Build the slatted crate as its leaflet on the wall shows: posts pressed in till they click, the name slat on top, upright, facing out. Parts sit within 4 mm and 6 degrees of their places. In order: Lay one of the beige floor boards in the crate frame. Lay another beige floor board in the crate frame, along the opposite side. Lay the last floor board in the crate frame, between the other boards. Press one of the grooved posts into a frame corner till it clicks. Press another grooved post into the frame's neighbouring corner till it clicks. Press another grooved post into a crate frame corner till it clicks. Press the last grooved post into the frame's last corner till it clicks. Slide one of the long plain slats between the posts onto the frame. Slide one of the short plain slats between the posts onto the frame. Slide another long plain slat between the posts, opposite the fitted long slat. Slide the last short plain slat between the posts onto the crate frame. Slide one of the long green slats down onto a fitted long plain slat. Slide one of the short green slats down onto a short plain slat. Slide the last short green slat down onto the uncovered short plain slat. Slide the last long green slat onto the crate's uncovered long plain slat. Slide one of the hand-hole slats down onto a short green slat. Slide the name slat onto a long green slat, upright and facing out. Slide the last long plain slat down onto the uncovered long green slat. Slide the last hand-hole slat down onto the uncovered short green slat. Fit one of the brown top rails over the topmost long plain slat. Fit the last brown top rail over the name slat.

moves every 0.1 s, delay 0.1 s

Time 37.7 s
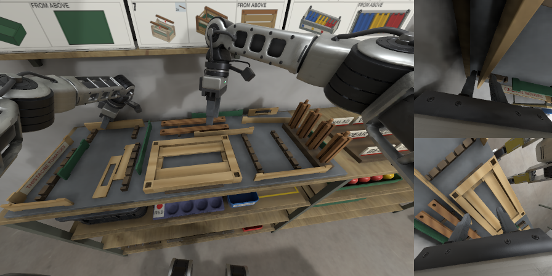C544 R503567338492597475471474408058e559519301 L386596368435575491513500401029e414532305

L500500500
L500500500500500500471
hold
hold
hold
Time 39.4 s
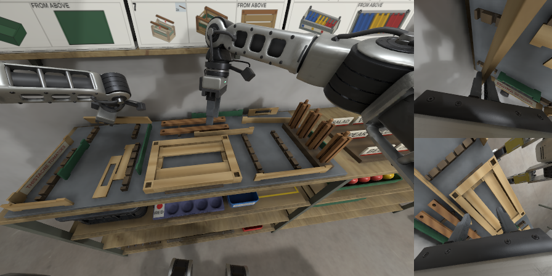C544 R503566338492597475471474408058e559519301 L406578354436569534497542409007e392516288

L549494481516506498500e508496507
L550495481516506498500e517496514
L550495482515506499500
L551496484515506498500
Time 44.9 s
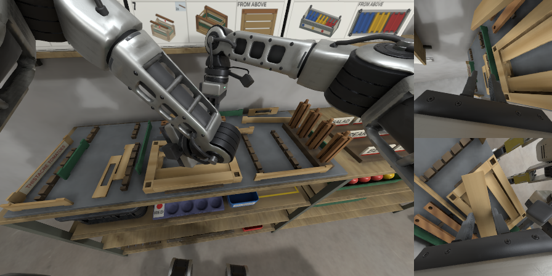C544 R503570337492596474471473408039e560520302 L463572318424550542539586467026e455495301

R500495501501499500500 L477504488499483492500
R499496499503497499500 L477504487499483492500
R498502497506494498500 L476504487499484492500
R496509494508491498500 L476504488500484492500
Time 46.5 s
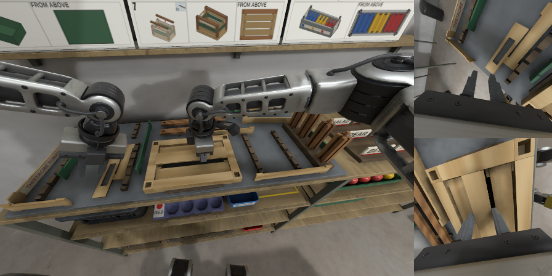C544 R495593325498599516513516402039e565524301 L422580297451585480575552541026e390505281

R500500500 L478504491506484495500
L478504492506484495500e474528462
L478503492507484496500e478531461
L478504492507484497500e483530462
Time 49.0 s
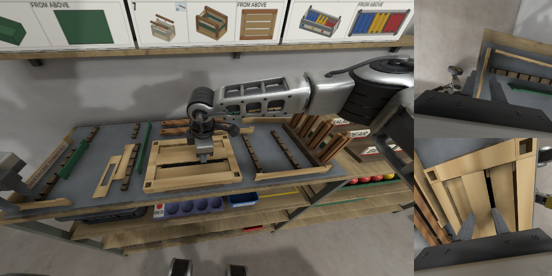C544 R495594326498599515513515402039e565525301 L381590284481598498488500599029e373541215

R500504499
R500501498
R500500498
hold
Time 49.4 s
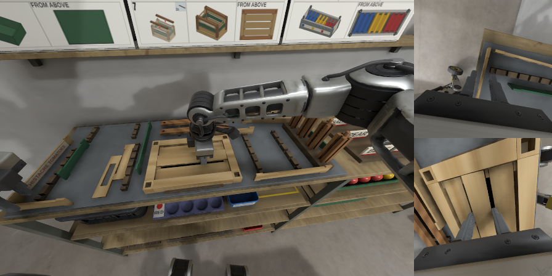C544 R495596325498599515513516402039e565526302 L381590284481598498488500599029e373541215

hold
R500500500500500500510
R500500500500500500507
hold
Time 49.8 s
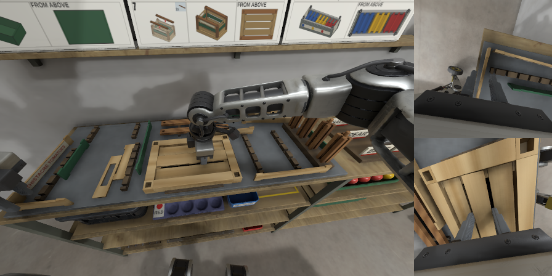C544 R495596325498599516513516402048e565526302 L381590284481598498488500599029e373541215

hold
R500499500
R500493500
R502485500501499499500
R510480504500496498500
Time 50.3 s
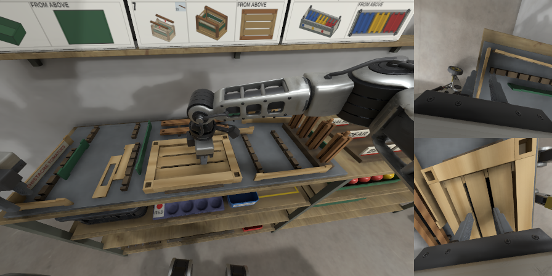C544 R496594325498599516513516402046e565525301 L381590284481598498488500599029e373541215

R521479508500492496497
R532481512500488494500
R539483514500485493500
R544484516500485492500
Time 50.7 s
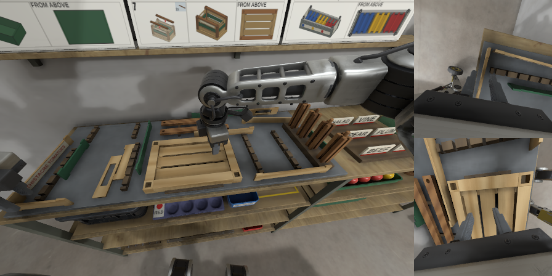C544 R506585329503599516529515405043e571520300 L381590284481598498488500599029e373541215

R546485518501485492500
R547485518501485492500
R547485518502485493496
R547485519502486493500
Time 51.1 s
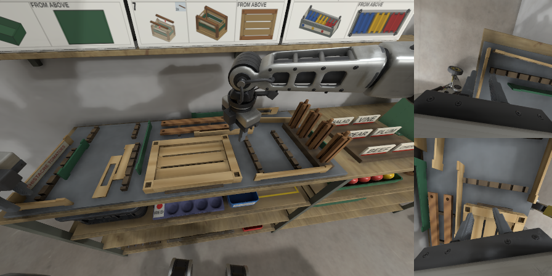C544 R527578337510598519551511415039e584516295 L381590284481598498488500599029e373541215

R547485519502486493500
R547485519503486493500
R547485519503486493500e522493483
R546485519504486494500e521494483
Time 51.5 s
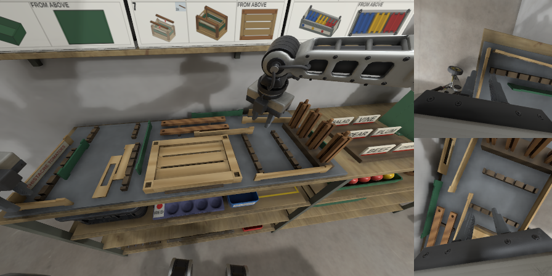C544 R548572345515596525569508429039e595514288 L381590284481598498488500599029e373541215

R546485519504486494496e521496482
R547486519504486494500
R546486520505485494496
R545486520505485494500
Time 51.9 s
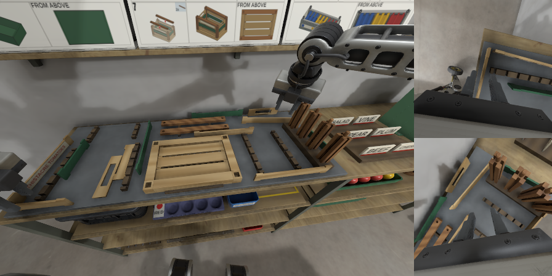C544 R569565354517592534584505446034e604512281 L381590284481598498488500599029e373541215

R543487519506485494500
R540489518506485495500
R536493517506486496500
R525499513504489497500
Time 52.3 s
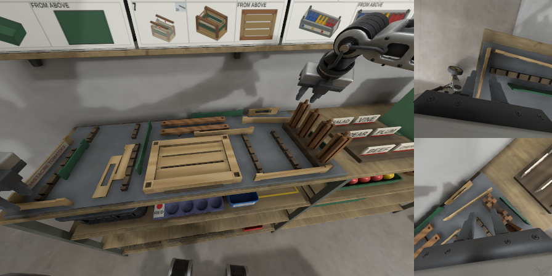C544 R587560362514588546594502467034e611514274 L381590284481598498488500599029e373541215

R514504509502494498500
R506504504502497499500
R502502501501499499500
hold
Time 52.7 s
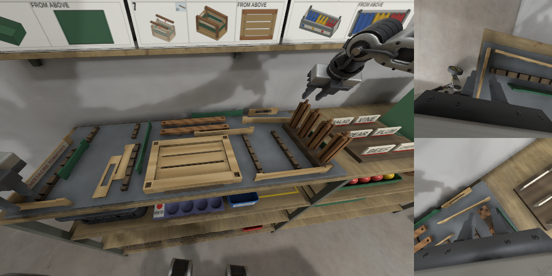C544 R593561365512586550597500475034e614516271 L381590284481598498488500599029e373541215

hold
R499505502500501501500
R499510503
R500512504
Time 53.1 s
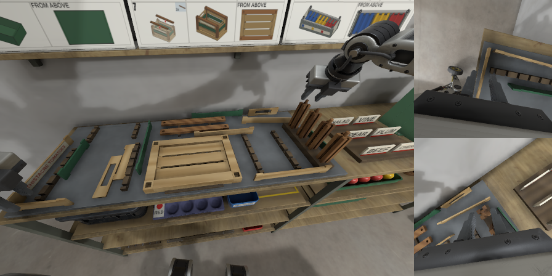C544 R593563366512586550597501475034e614516272 L381590284481598498488500599029e373541215

R500512503
R500507502
R500502501
hold
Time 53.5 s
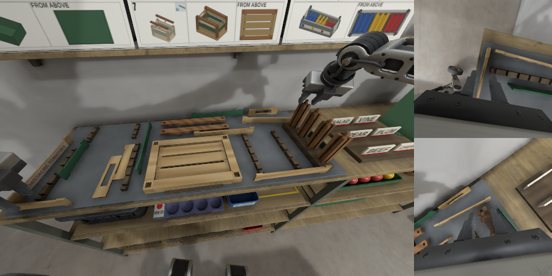C544 R593566367512586550597501475034e613518273 L381590284481598498488500599029e373541215

R500500500499500500466
hold
hold
hold
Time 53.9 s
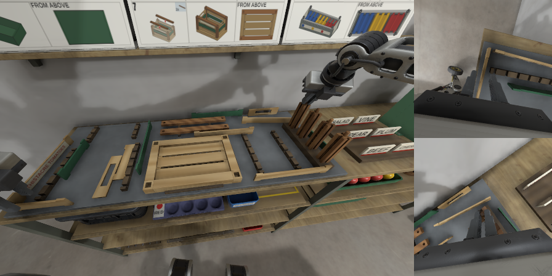C544 R593567367512586549597501475009e613518273 L381590284481598498488500599029e373541215

R500499500
R500492500
R499485500
R494480498500498500500
R486479498501495500500
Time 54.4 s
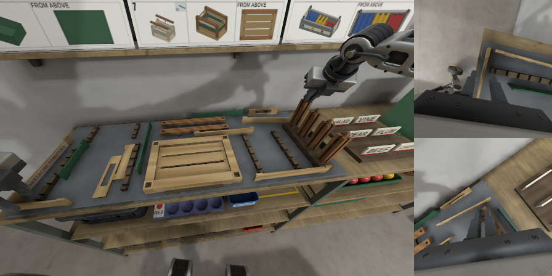C544 R592562367512586549597500475009e613517273 L381590284481598498488500599029e373541215

R471484496500489500500e497490500
R459490494500485500500
R453494492500483500500
R450496491500482500500
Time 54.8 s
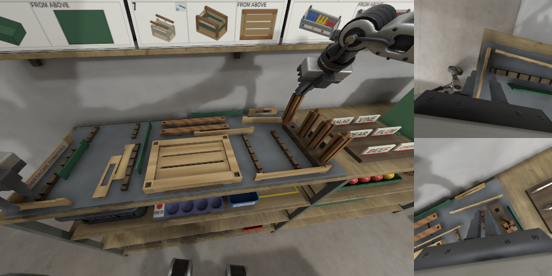C544 R578556365503586551600500493009e611513274 L381590284481598498488500599029e373541215

R448498491500483500500
R447498491500484501500
R447498491500484501500e487495512
R447498491500484500500e484492513
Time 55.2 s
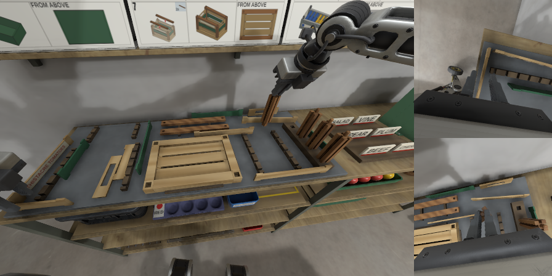C544 R555555361490586550598501519009e608513277 L381590284481598498488500599029e373541215

R447498491500485500500e482495515
R447499490500485500500
R447499490500485500500
R447499491500485500500
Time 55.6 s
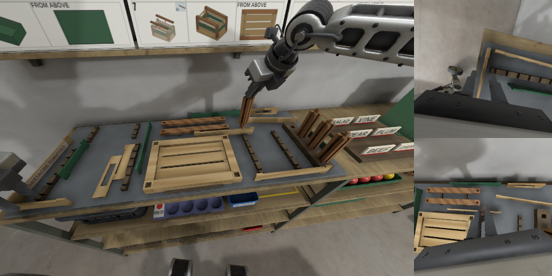C544 R531554356479586546591500541009e600510284 L381590284481598498488500599029e373541215

R447500491500485500500
R448500490500485501500
R448500490501485501500
R448500490501485500500e468498514
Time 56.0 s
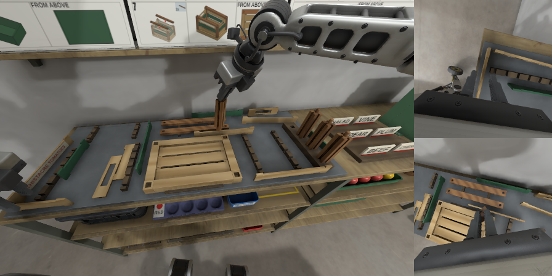C544 R508554352468586540579500561009e588510292 L381590284481598498488500599029e373541215

R447500490500485500500
R448500490500485500500
R448502490500485501500
R448501490501484501500
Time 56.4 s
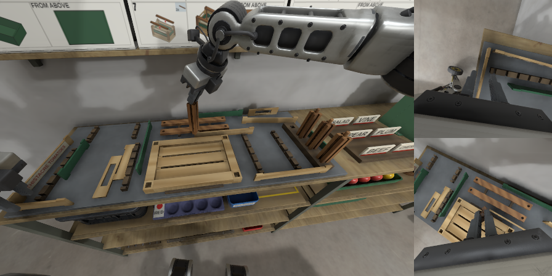C544 R484555348460586532563500578009e573511298 L381590284481598498488500599029e373541215

R449501489500483500500
R451502490500483500500
R454504490501483501500
R458505491501484501500
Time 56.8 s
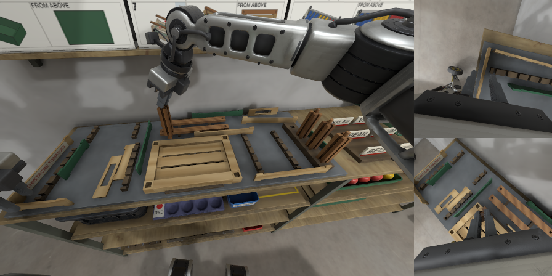C544 R462556343453586520540500591009e555514301 L381590284481598498488500599029e373541215

R470507494500489500500
R482509496500493500500
R493507499
R499504500
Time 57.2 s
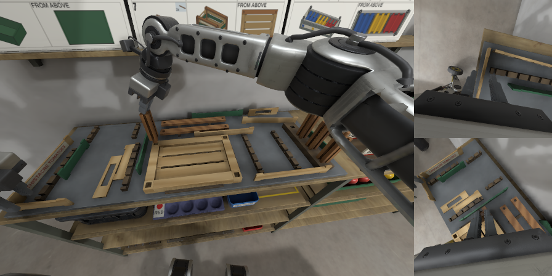C544 R450559340450586513526500597009e542519300 L381590284481598498488500599029e373541215

hold
hold
hold
R500502500
R500505500500500499500
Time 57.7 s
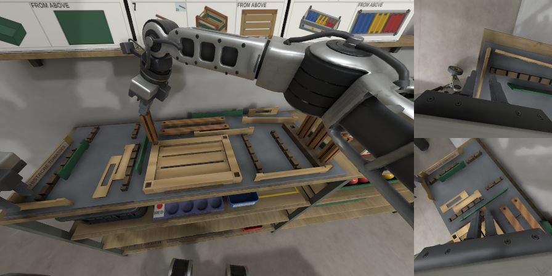C544 R450560340450586513526500597009e541519300 L381590284481598498488500599029e373541215

R500507500
R499507500
hold
R500501500
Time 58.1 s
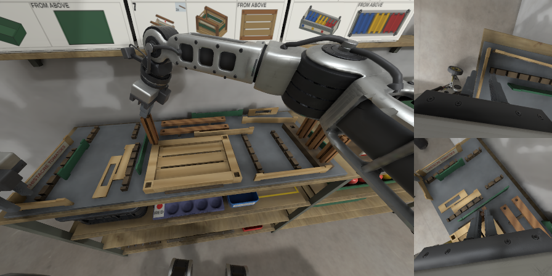C544 R450563340451586513526500597009e541520300 L381590284481598498488500599029e373541215

hold
hold
R500505500
R500510500
R500512500
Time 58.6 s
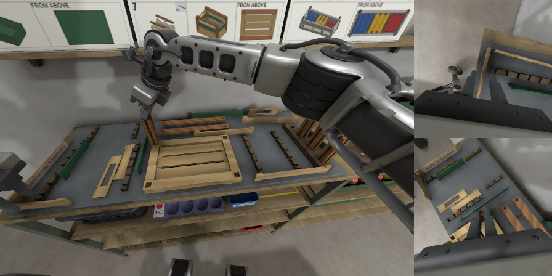C544 R450564341451586513526500597009e541521300 L381590284481598498488500599029e373541215

R500512500
R501514500
R501517500
hold
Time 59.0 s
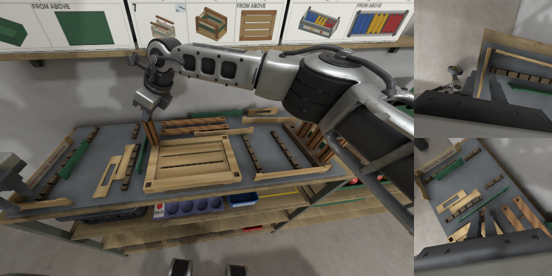C544 R450566341449585514526499597009e542523301 L381590284481598498488500599029e373541216

R500515500
R500509500
R500503500
R500499499
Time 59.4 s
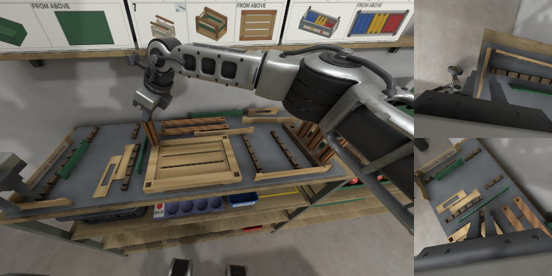C544 R450566341449585514526500597009e542523301 L381590284481598498488500599029e373541216

R500496499
R500495500
hold
hold
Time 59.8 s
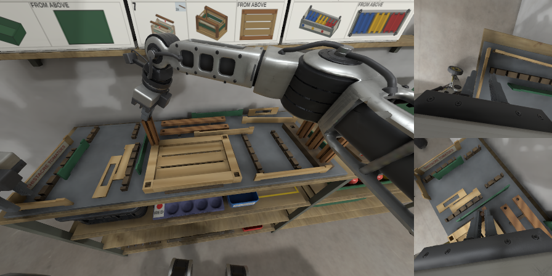C544 R450565341451586513526500597009e541522301 L381590284481598498488500599029e373541215

hold
R500501500
R500504500500500500517
R500504500
hold
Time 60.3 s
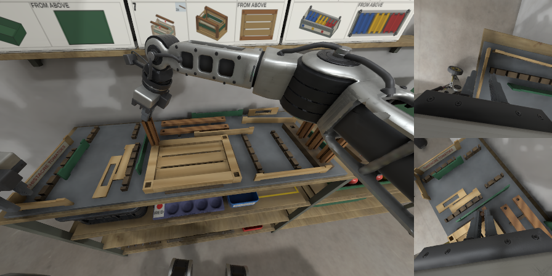C544 R450566341451586513526500597022e541522301 L381590284481598498488500599029e373541215

hold
R500500500
R500494500
R502486500
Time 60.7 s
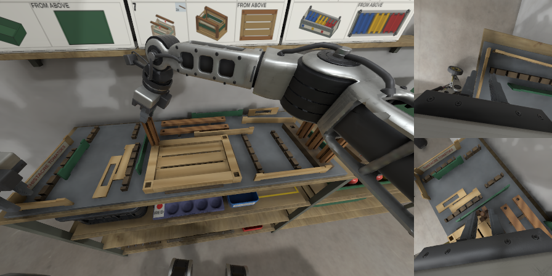C544 R450566341451586513526500597026e541522301 L381590284481598498488500599029e373541215

R509482499500500499500
R519484499499500498500
R533489499499500496500
R546494499499500495500
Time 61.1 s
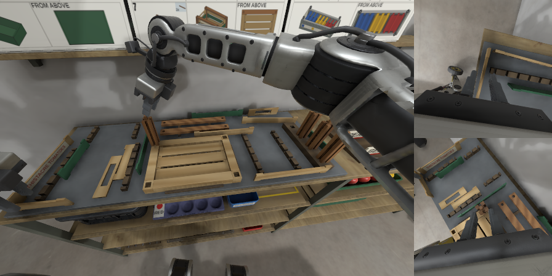C544 R456559340453587513526500597026e544518301 L381590284481598498488500599029e373541215

R552497499498500494500
R553499499498500494500
R553500499498500494500
R553501499498500494500
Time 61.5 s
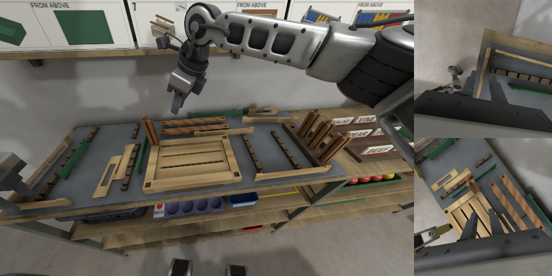C544 R479557340461591511526499597026e562516301 L381590284481598498488500599029e373541215

R553501498498500495500e536495491
R553501498498499495503
R553500499498500495500
R552501499498500495500
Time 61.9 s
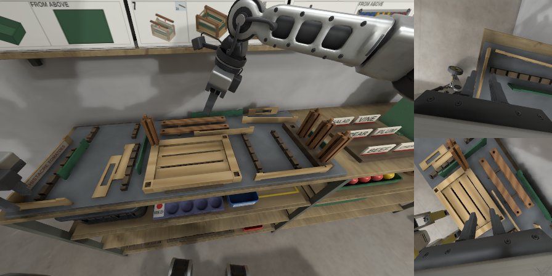C544 R503557339468594509526500597029e579514297 L381590284481598498488500599029e373541215

R552501499498500495500
R552501499498500495500
R552501499499500494500
R553501499499500494503
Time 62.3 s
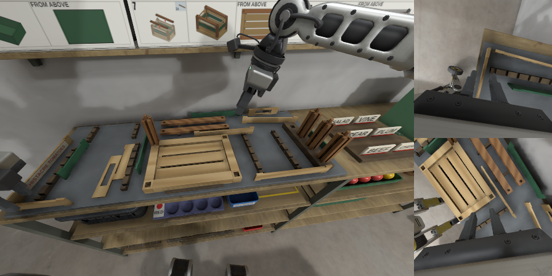C544 R526557339475596507526500597029e593515290 L381590284481598498488500599029e373541215

R553500499498500495500
R552500499498500495500
R552501499499500495500e520499482
R552501499499500495500e518497482
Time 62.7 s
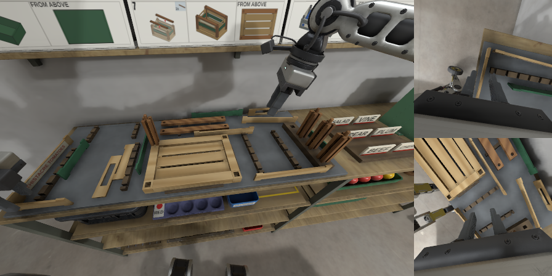C544 R549558339482598505526500597032e604516282 L381590284481598498488500599029e373541215

R553501498498500495500
R553502498498500494500
R553502499499500494500
R552502499499500494500
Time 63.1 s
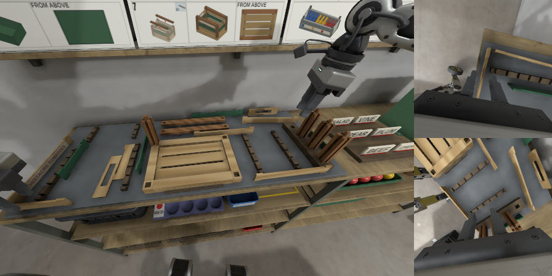C544 R573558338490599503526500597032e611516275 L381590284481598498488500599029e373541215

R551504499498500494500
R546506499498500494500
R533508499499500495500
R519508500
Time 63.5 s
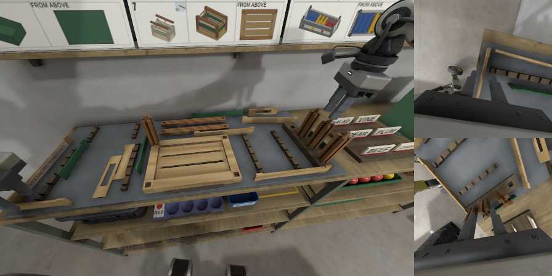C544 R594561337498600500526500597032e615518270 L381590284481598498488500599029e373541215

R508505500
R502502500
hold
hold
hold
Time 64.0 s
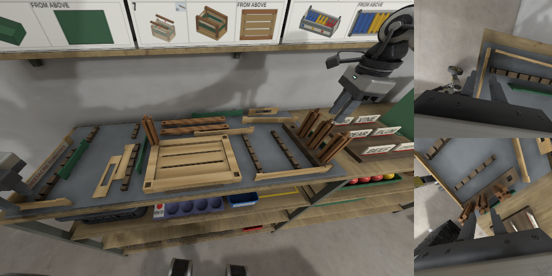C544 R597562337500600500526500597032e616519268 L381590284481598498488500599029e373541215

hold
hold
R499500501
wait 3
R499506499
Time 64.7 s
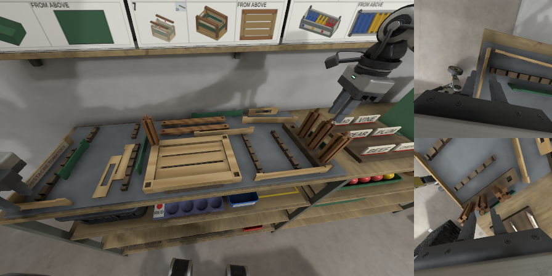C544 R597562338500600500526500597032e616519269 L381590284481598498488500599029e373541215

R499511498499500499500
R500513499
R499512500
R500507500
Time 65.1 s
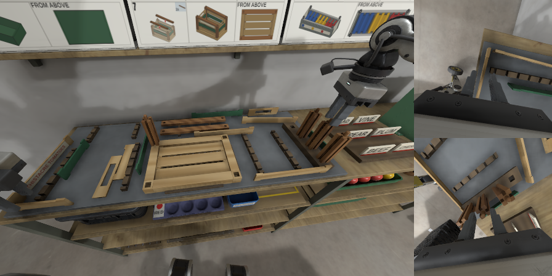C544 R597567337500600500526500597032e616520269 L381590284481598498488500599029e373541215

R500502500
hold
R500501500500500500468
hold
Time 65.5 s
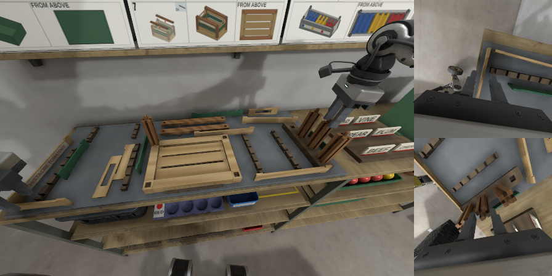C544 R597568337500600500526500597032e617521269 L381590284481598498488500599029e373541215

hold
hold
R500500500
R500494500
R499486499
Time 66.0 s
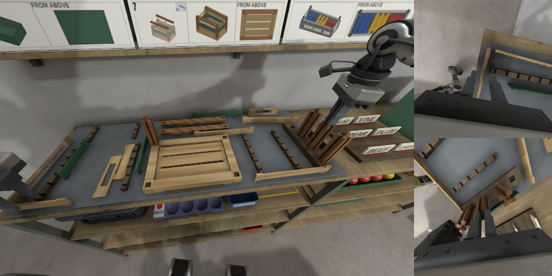C544 R597568337501600500526500597009e617521269 L381590284481598498488500599029e373541215

R494480498
R485480496e497489501
R470485492
R457491488
